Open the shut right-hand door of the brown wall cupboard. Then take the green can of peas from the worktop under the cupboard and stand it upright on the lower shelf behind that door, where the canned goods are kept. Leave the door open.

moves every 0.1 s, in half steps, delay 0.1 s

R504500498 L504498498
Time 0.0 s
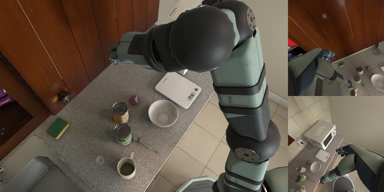C560 R607581334428569509549541577080t513490603i518589604m503590605r489590602e666591293 L501581318512594532593501462081t513510603i518411604m503411605r489410602e553593282

R505498497499498503500 L502500499496502502500
R506498499496494505500 L500504500489504506500
R509496500491488509500e518500508 L496510502481506511500e511500503
R511496503487484514500e528500510 L494516506472510515500
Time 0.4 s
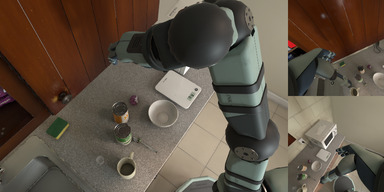C560 R607580334427568505545543578080t513490603i518589604m503590605r489590602e667591294 L500582318510596527592501461081t513510603i518411604m503411605r489410602e553593282

R514494504487482518500e534502511 L490520508466514521500
R514494504486480519500e534504516 L487526509459516525500
R513492502486478519500e536506516 L486530512453516526500
R513492502483478519500e537508521 L483532511451518527500e525504525
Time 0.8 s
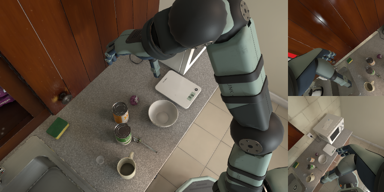C560 R609579334419558488529556578080t513490603i518589604m503590605r489590602e673591296 L497587319497600500587503451081t513510603i518411604m503411605r489410602e556594285

R520492498484478520500e540510526 L485534515453524523500
R527492492484480520500e543514529 L488538520460532518500
R540490481486480519500 L492542527465540510500
R552490474486478519500 L494544531468546504500
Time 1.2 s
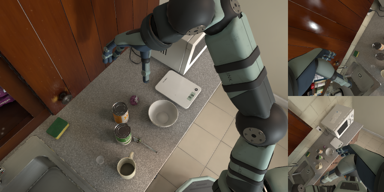C560 R612577334415544470509567573080t513490603i518589604m503590605r489590602e682593300 L493595323479593471576497435081t513510603i518411604m503411605r489410602e560595289

R565492464487478518500 L497544536473550497500
R575494459490480515500 L503544542482554492500
R578494455493482513500 L508542548492556486500
R573496455494486510500 L514542550499556482500
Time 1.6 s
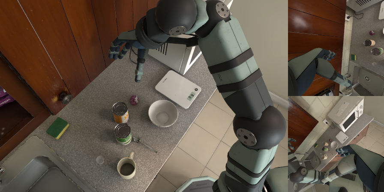C560 R626575326416530454489573567080t513490603i518589604m503590605r489590602e696597302 L492604331470588464548481414081t513510603i518411604m503411605r489410602e558594287

R557498462496490509500e550526504 L515538551507554480500
R539498472497494506500 L516536553515552478500
R519500485 L514532554521548475500
R505500493 L516528553525548475500
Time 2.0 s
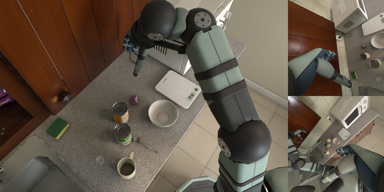C560 R637575320418524448481574564080t513490603i518589604m503590605r489590602e708603302 L495613343473594481509483402081t513510603i518411604m503411605r489410602e548594281

R498500496500498500500 L514522550529544475500
L512514543534540474500
R502498495 L511510537537538473500
L511506533539536472500e412554480
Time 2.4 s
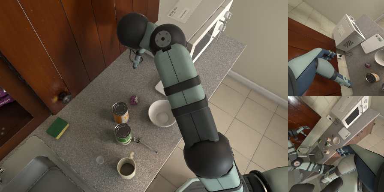C560 R637575319418524447480574564080t513490603i518589604m503590605r489590602e709603302 L498618355488599507477504403081t513510603i518411604m503411605r489410602e533599275

L507502526543532474500e412564482
R501500497 L503502519545530478500e414574477
L499502510549526482500e416588471
L495500503553522484500e419600469
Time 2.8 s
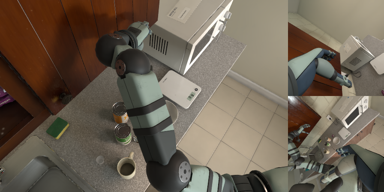C560 R637575319418524447480574564080t513490603i518589604m503590605r489590602e709603302 L500619361510592537459538417081t513510603i518411604m503410605r489410602e515611270

L486504492556516490500
L480508481558510493500e433630466
L474514469558502498500e444646465
L464520456557492500500e460652460
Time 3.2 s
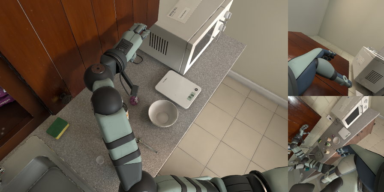C560 R637575319418524447480574564080t513490603i518589604m503590605r489590602e709603302 L497620361521570568454569443081t513510603i518411604m503410605r489410602e499634262

L462522443554482507500e482648455
L459526434551474511500e496642447
L458524423545468516500e512626443
L457522414540464519500e524606432
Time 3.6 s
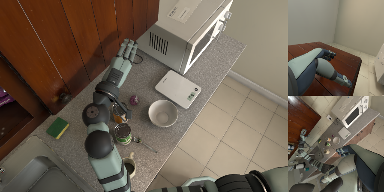C560 R637575319418524447480574564080t513490603i518589604m503590605r489590602e709603302 L488624351506540591455583467081t513510603i518411604m503411605r489410602e494665253

L460514406533460523500e533584427
L459512401524454528500e538570431
L461502400516452530500
L463500404509452529500
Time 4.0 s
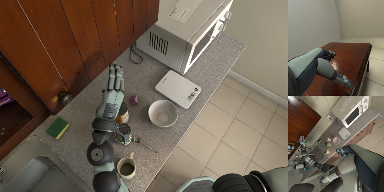C560 R637575319418524447480574564080t513490603i518589604m503590605r489590602e709603302 L478626332472517595449581471081t513510603i518411604m503411605r489410602e501684239

L462494411505452529500
L459492417502452529500
L460488431500456525500
L464488447497464520500
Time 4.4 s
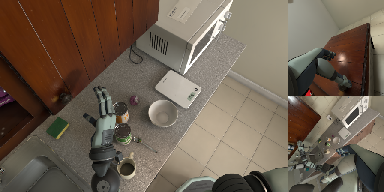C560 R637575319418524447480574564080t513490603i518589604m503590605r489590602e709603302 L468625314440504580445571455081t513510603i518411604m503411605r489410602e507691230

L473488463497472515500
L481490474497480511500
L490494485499488507500
L499498494499496503500
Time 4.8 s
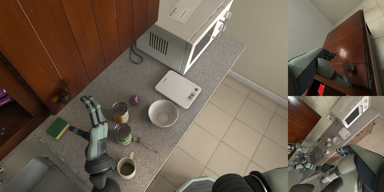C560 R637575319418524447480574564080t513490603i518589604m503590605r489590602e709603302 L462623307426499568448564444081t513510603i518411604m503411605r489410602e509691227

hold
hold
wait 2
L504496498
R507498496 L505494497
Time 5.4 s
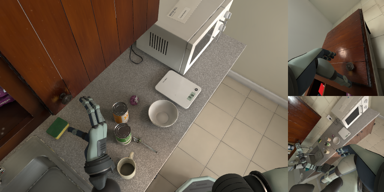C560 R637575319418524447480574564080t513490603i518589604m503590605r489590602e709603302 L462623306426499567448564443081t513510603i518411604m503411605r489410602e509691227

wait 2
R505500497
hold
Lt500499500i500501500m500501500r500502500
L495500507t500496501i500504501m500505500r500505500
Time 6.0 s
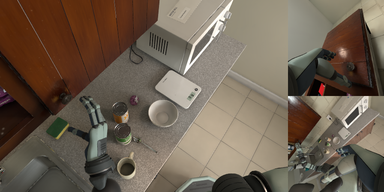C560 R638575319418524447480574564080t513490603i518589604m503590605r489590602e709603302 L462623306426499567448564443081t513510603i518411604m503411605r489410602e509691227

L484500520t500492501i500508501m500508500r500508500
L472500532t500490501i500510501m500510500r500509500
L468502538498500501500t500489500i500510500m500511500r500510500
L468502538t500489500i500510500m500511500r500511500
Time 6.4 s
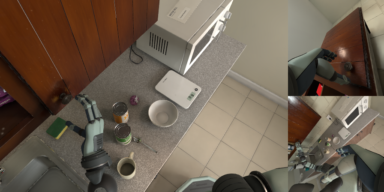C560 R638575319418524447480574564080t513490603i518589604m503590605r489590602e709603302 L458623310426499567448564444071t513503605i518420606m503418605r490418602e507690228

L473502533t500489500i500510500m500511500r500511500
L482500521t500489500i500511500m500511500r500511500
L491498512t500489500i500511500m500511500r500511500
L497496504t500490500i500511500m500511500r500511500
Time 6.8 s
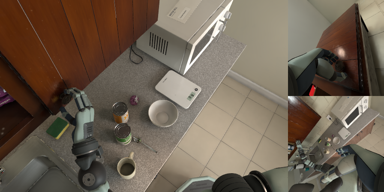C560 R637575319418524447480574564080t513490603i518589604m503590605r489590602e709603302 L452624318426499567447563443045t513489605i518432606m503432605r490432602e504686231

Lt500490500i500511500m500511500r500511500
Lt500491500i500503500m500505500r500505500
Lt500494498i500505498m500502499r500504500
Lt502479493i499513496m500505497
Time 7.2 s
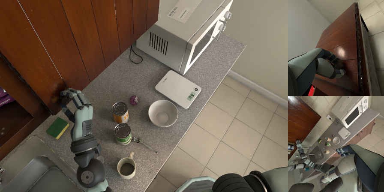C560 R638575319418524447480574564080t513490603i518589604m503590605r489590602e709603302 L452623318426499567447563443027t513481605i518441606m503442606r490444602e504686232

Lt504467485i499521492m500510495
Lt504467484i499523491m501511495
Lt504469485i499525490m501513495r500502500
L511492494501500502500t504473488m501511497r500503500
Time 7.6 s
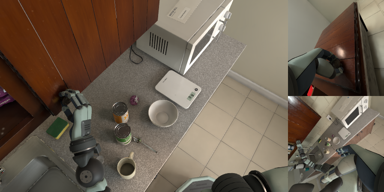C560 R637575319418524447480574564080t513490603i518589604m503590605r489590602e709603302 L450624319426500567448563443016t513472602i517443605m503444604r490446602e504686232

L513490491i501525491r500503500
L520490487502500504500
L526490481t505474488
L537490475501500506500t505475489i503522492m500509497
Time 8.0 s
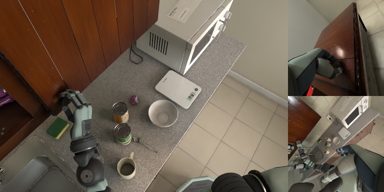C560 R637575319418524447480574564080t513490603i518589604m503590605r489590602e709603302 L451625319425500566448562441015t512472602i513443605m503446604r490449602e504686232

L548490471500498509500t504476490m500508496e513522491
L561492466500498509500t503477491i503521493
L569492464500498509500t503478492m501508497
L580492463497498511500t502479492i500522492m501508496
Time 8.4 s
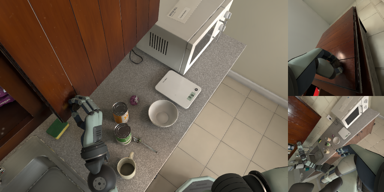C560 R637575319418524447480574564080t513490603i518589604m503590605r489590602e709604302 L459624313424499564448560439016t513473602i517443605m502446605r490449602e507690229

L587492463495498512500t501480492i498521492
L587494468497498511500t500482494i498518494
L581494474497500511500t499484495
L569494480497502511500i498522492
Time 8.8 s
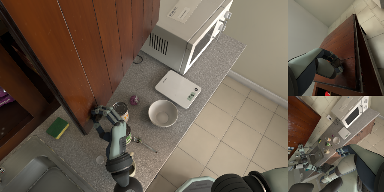C560 R637575319418524447480574564080t513490603i518589604m503590605r489590602e709604302 L474624306421497561448555435015t515471601i519442606m503445606r490449602e512693223

L559494486498502508500m501510495
L543494490498504505500t498484495i497523491m501511495
L531494494498504505500t498483495i497524490m502511494
L519494497t498483495i498525490
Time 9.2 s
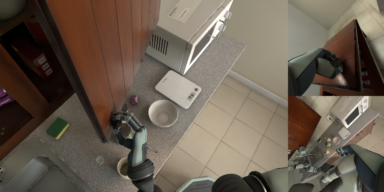C560 R637575319418524447480574564080t513490603i518589604m503590605r489590602e709603302 L485624302420495560447551433013t515470600i519443606m502445606r490449602e514694221

Lt498482494i498526489m502511494
Li494523490m501512493
Lt497485495i492519491
Lt499489497i497517493m501510495
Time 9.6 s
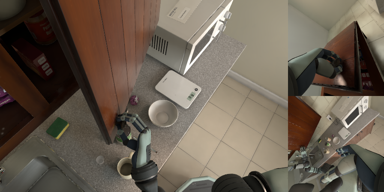C560 R637575319418524447480574564080t513490603i518589604m503590605r489590602e709603302 L487624302421495561445550433009t514468600i520446605m503445606r490449602e514694220

Lt501495500i501508498m501504499
L509492495t501500500i501500500m500499500
Lt500501500i501500500r500499500
L507494496t500501501i501500500m500499500r500498500
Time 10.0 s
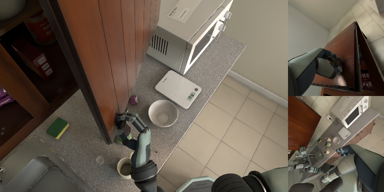C560 R637575319418524447480574564080t513490603i518589604m503590605r489590602e709603302 L487624302421494561445550433011t515468599i522445605m503444606r490449602e515694220

L505496497t499501501m500499500
L506496494t498503502i500499500m500497500r500497500
L515496485499502498500t497510503i499493499m500492499r500492500
L524496473497506495500t495521505i497488499m500489499r500488500
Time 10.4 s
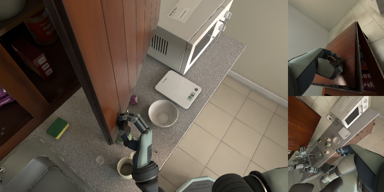C560 R637575319418524447480574564080t513490603i518589604m503590605r489590602e709603302 L488624302421493561444550434014t517469599i523443606m503442606r490447602e515694220

L524494461498512488500t494529505i496485499m500489500r500484500
L515492457500518479500t494529502i494487499
L498492460503522476500t499510500i496495499
L483492466505524472500t501497500i498501501
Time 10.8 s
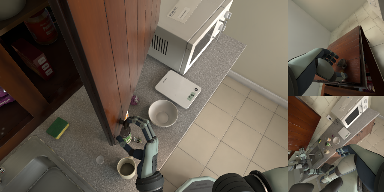C560 R638575319418524447480574564080t513490603i518589604m503590605r489590602e709603302 L492623296426500568443554438055t511496605i519427605m503430606r490431602e516694218

L476494470506526469500t502492500i500504501
L475494471506526469500
L472496470509524470500
L471496468509524470500e491500509
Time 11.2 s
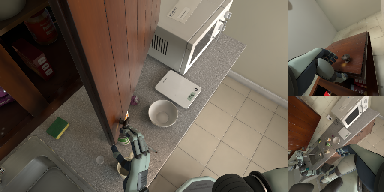C560 R638575319418524447480574564080t513490603i518589604m503590605r489590602e709603302 L488622289441511580446568451051t513493604i517428605m503429606r490429602e516693217

L468498467510526472500
L467498470510526472500
L464502476507526471500
L464502484507526471500
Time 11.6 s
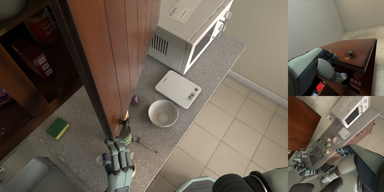C560 R638575319418524447480574564080t513490603i518589604m503590605r489590602e709603302 L482621283459516590455582465051t513492604i517429605m503429606r490429602e515692219

L463502491505526472500
L461504496505526472500
L462504505505528472500
L462504510503528473500
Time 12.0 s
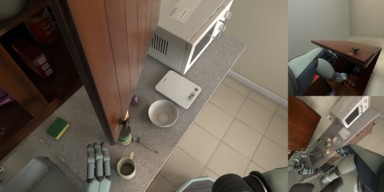C560 R638575319418524447480574564080t513490603i518589604m503590605r489590602e709603302 L475622282481519596467591476051t513492604i517429605m503429606r490429602e512689220

L465504519501528472500
L470506528499528473500
L478504539498530476500
L483504548496532477500
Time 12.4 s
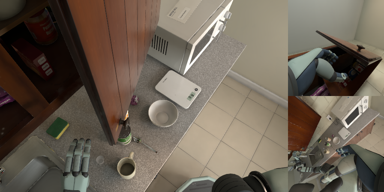C560 R637575319418524447480574564080t513490603i518589604m503590605r489590602e709603302 L468624285505519598483597482051t513492604i517429605m503429606r490429602e507683224

L491504555493532479500
L501504559492534482500
L509502561490534482500
L517500564489534483500
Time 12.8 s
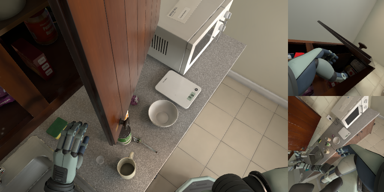C560 R638575319418524447480574564080t513490603i518589604m503590605r489590602e709604302 L466625296531520593494598481051t513492604i517429605m503429606r490429602e501676231

L525500562488534486500
L533498560488534491500
L542496552488532495500
L549492544490528499500
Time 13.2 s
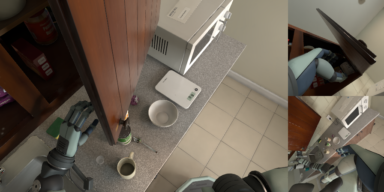C560 R637575319418524447480574564080t513490603i518589604m503590605r489590602e709604302 L471625309554523581498596473051t513492604i517429605m503429606r490429602e497669240

L557488537489526501500e490478535
L564486533489524506500
L577484533488524511500
L586484532485522515500
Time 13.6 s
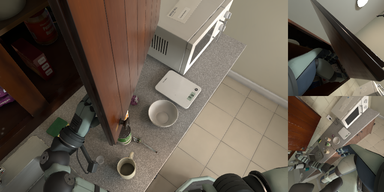C560 R638575319418524447480574564080t513490603i518589604m503590605r489590602e709603302 L482624317569529567492594467051t513492604i517429605m503429606r490429602e495664247

L598482533484520516500i501500500
L605482533485518518500
L611484532485516518500
L612486534484512516500
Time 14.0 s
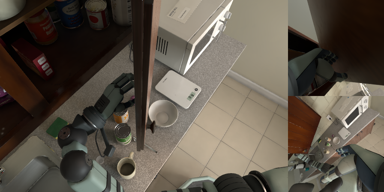C560 R637575319418524447480574564080t513490603i518589604m503590605r489590602e709604302 L500622324573544552476588459050t513492604i517430605m503429606r490429602e494663250

L613492536485510510500
L612496537488508507500
L612500537490508503500
L610504538491508500500
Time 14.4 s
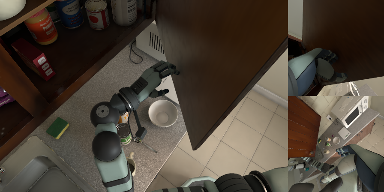C560 R638575319418524447480574564080t513490603i518589604m503590605r489590602e709603302 L523621332572556541465580452050t513492604i518430605m503429606r490429602e494662252

L609508540491508496500
L606510544492508493500
L602512549493506492500
L595516553493504492500
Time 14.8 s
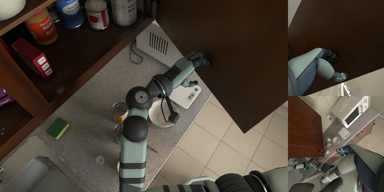C560 R638575319418524447480574564080t513490603i518589604m503590605r489590602e709603302 L545623340575557533464577448050t513492604i518430605m503429606r490429602e494658256

L584518554493504492500
L574520555493504492500
L563520552493502492500
L553520546493502492500
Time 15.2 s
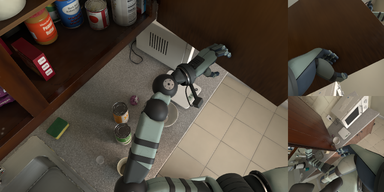C560 R638575319418524447480574564080t513490603i518589604m503590605r489590602e709603302 L563627352579555528466576445050t513492604i518430605m503429606r490429602e495651265

L538518536496500493500
L526512527497500495500
L516506512
hold
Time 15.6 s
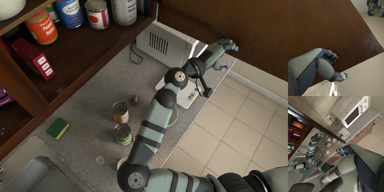C560 R638575319418524447480574564080t513490603i518589604m503590605r489590602e709603302 L571631360582552525469576443050t513492604i518430605m503429606r490429602e496647272

hold
hold
hold
hold
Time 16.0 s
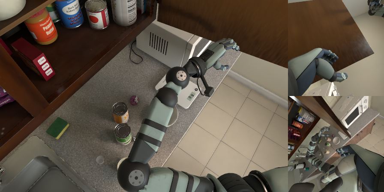C560 R638575319418524447480574564080t513490603i518589604m503590605r489590602e709603302 L572631361582552525469576443050t513492604i518430605m503429606r490429602e496647273

L499500498
hold
hold
hold
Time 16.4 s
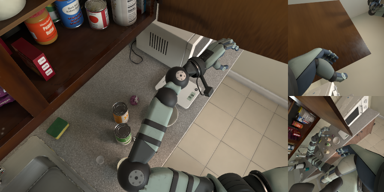C560 R638575319418524447480574564080t513490603i518589604m503590605r489590602e709603302 L572631361582552525469576443050t513492604i518430605m503429606r490429602e496647273

L487508493499500494500t500503500i500497500m500497500r500497500
L472518490496498489500t500506500i500494500m500494500r500494500
L451532486492498482500t500509500i500491500m500491500r500491500
L437540480492498477500t500511500i500490500m500490500r500489500
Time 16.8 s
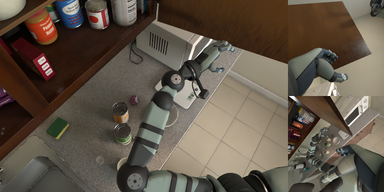C560 R638575319418524447480574564080t513490603i518589604m503590605r489590602e709603302 L568633360584548525474576441058t513496604i518425605m503425606r489425602e496649271

L419552478491496471500t500511499i500492500m500489499r500489500
L412560477489494467500t500510499i500491499m500490500r500490500
L410564477489492467500
L412564477489492467500
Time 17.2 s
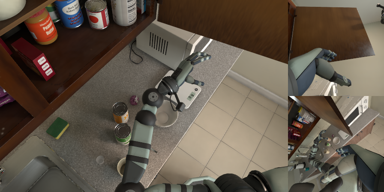C560 R638575319418524447480574564080t513490603i518589604m503590605r489590602e709603302 L551644356592530525493575435081t512509604i518413605m503412606r489411603e494660261

L414566477488492470500
L416566476488492470500
L416566476488490470500e505514477
L418566475488490470500e504508486
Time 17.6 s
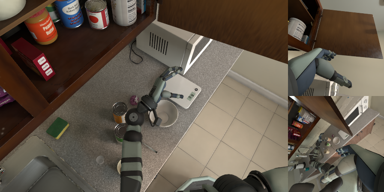C560 R638575319418524447480574564080t513490603i518589604m503590605r489590602e709603302 L533657351595511529514569429081t512511603i518411604m503410606r489410602e495667251

L418566472487490473500e500504491
L420564471487488475500e503510494
L420566471483488477500e501508497
L421564468481488478500e501508502
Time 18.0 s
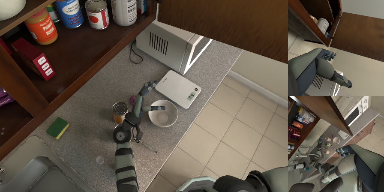C560 R638575319418524447480574564080t513490603i518589604m503590605r489590602e709603302 L515671346593496538533557425081t512511603i518411604m503410606r489410602e495669248

L422564465479488482500e501506502
L423564465478486485500
L425562464476488490500
L426564461475490496500e507526480
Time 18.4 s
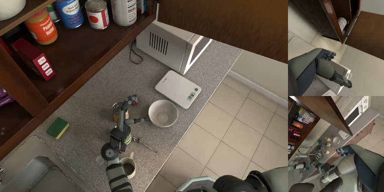C560 R637575319418524447480574564080t513490603i518589604m503590605r489590602e709603302 L498685340588492547546540421081t512511603i518411604m503410606r489410602e495671247

L429568462472492499500
L431572462471492502500
L435570469468494508500
L441568475466496512500
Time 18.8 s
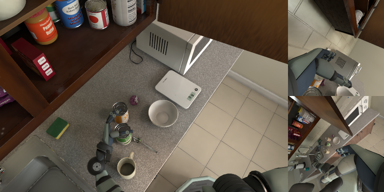C560 R638575319418524447480574564080t513490603i518589604m503590605r489590602e709603302 L482699332585502553551524417081t512511603i518411604m503410606r489410602e497677244

L451560481465500515500
L463554486465502515500
L474544489469502515500
L483536494475500513500
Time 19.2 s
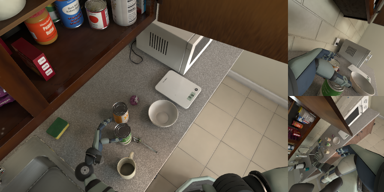C560 R637575319418524447480574564080t513490603i518589604m503590605r489590602e709603302 L472713328584523550549507413081t512511603i518411604m503410606r489410602e497677246

L488524495482500510500
L494514497488502507500
L498506496
hold
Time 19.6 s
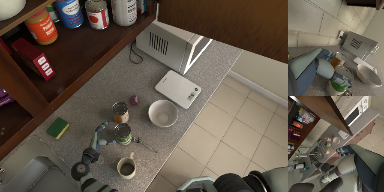C560 R638575319418524447480574564080t513490603i518589604m503590605r489590602e709603302 L469718327582534546548500412081t512511603i518411604m503410606r489410602e496674249

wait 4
L504496500
hold
hold
hold
